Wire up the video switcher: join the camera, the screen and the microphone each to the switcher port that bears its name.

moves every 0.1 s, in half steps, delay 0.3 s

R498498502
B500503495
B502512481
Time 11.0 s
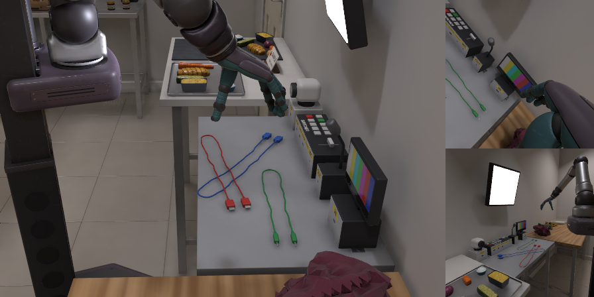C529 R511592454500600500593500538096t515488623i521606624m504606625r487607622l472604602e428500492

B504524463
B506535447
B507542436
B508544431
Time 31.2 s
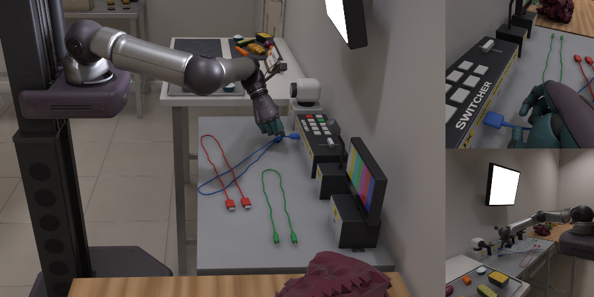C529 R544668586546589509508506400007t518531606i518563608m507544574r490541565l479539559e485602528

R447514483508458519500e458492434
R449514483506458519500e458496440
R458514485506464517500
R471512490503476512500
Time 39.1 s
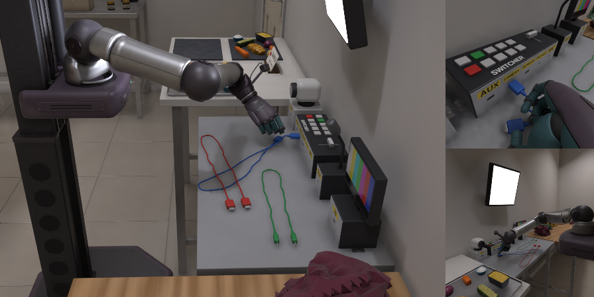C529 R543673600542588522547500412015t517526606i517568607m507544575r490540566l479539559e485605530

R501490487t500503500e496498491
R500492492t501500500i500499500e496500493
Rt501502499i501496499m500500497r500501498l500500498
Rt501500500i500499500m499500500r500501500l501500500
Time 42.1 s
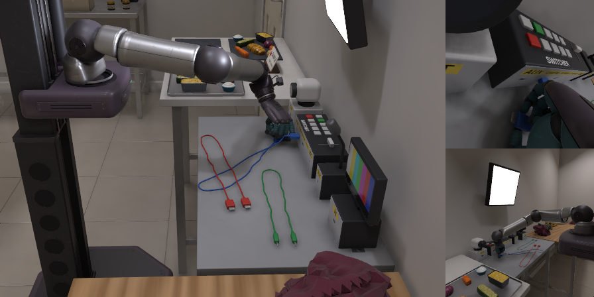C529 R544682600492599491574500433017t517525606i517569608m506544574r490540566l478539559e491600546

Rt500505500i500495500
hold
Ri500495500
Ri500495500
Rt500497500i500499500
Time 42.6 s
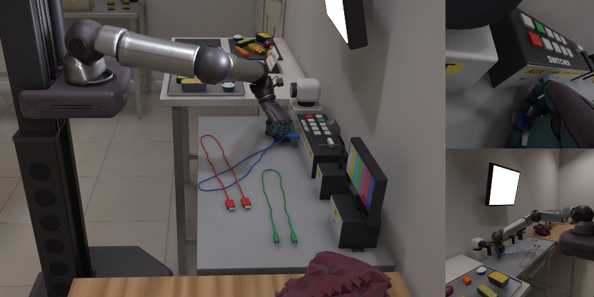C529 R544683600492599491574500433015t517526606i517568608m506544574r490540566l478539559e491600546

Rt500500499i501497499m500500499r500500499l501500499
R498500498t500503498i501496497m500500497r500500497l501500497
hold
Rt500504499i500495498m500500497r500500497
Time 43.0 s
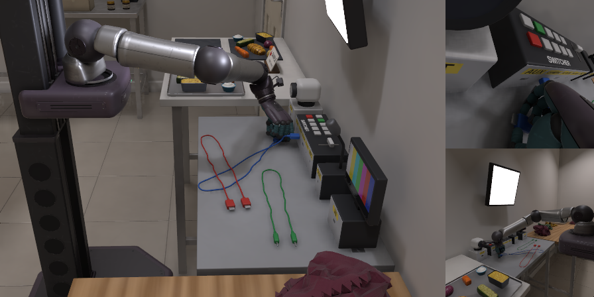C529 R544683600492599491574500432011t517527607i518564608m506544574r490540566l478539559e491600546

Rm500500497r500500497l501500498
Rm500500497l501500498
Rm500500497r500500497l500500498
Ri501494498m500500497r500500497l500500498
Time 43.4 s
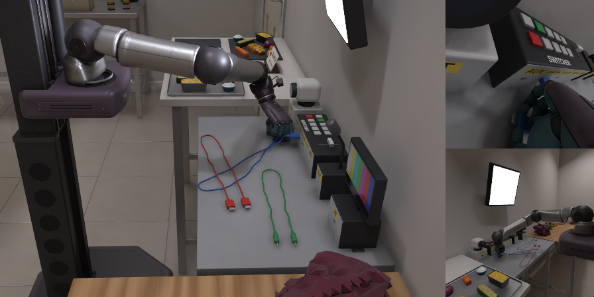C529 R544683600492599491574500433009t518529606i518563607m506544571r490540563l479539557e491600546

hold
Rm500500497r500501497l500501498
R496496501
R495494507500502500500
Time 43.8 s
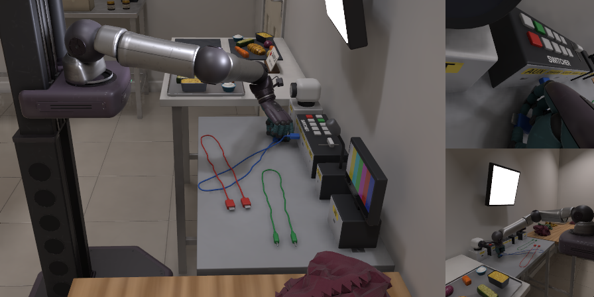C529 R544683600492599491574500433009t518530606i518563608m506544567r490540559l479539554e491600546

R490492521500506500500m500501498r499501499l500501499
R487492534500512500500
R482494545500516500500
R479496550500520500500r500502499l500501499
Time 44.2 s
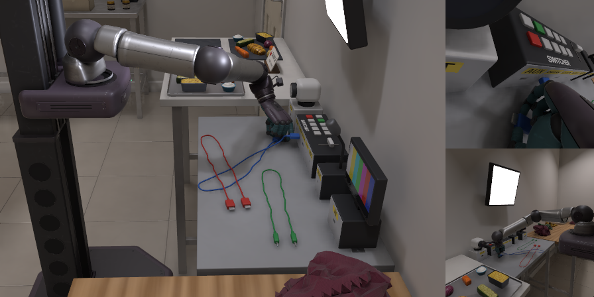C529 R544682601492599491573500432009t518530606i518563608m506544564r490541557l479540552e491600547

R480500546500518498500e502520547
R483504535e503516540
R488504521500506500500e502514526
R494504510
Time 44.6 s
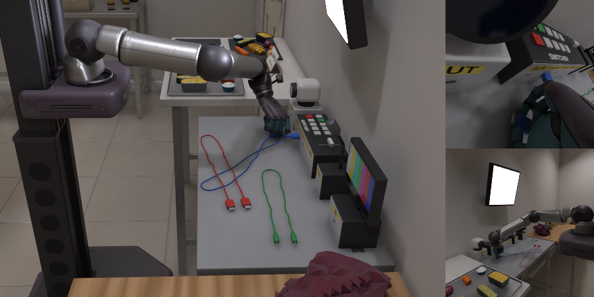C529 R541682608491599492567500425009t518530606i518563608m506545563r490543556l478542551e492602556

R497500503
hold
hold
Rt500501500i501497499
